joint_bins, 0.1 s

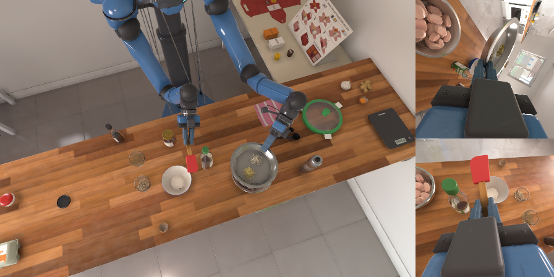R joints -24 29 116 -35 -102 3, 625 -109 232, 71 -29 -64, -12 -95 29, 17. L joints 11 59 66 50 -93 41, 784 182 307, 47 -68 -56, 32 -46 83, 9. Torso joints 672. Base. Camera 1026 -132 1214, -37 11 -92, 32 95 -2

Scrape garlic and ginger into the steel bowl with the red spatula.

128 132 126 129 127 127 0 128 126 129 128 130 121 0 128 128 128 128
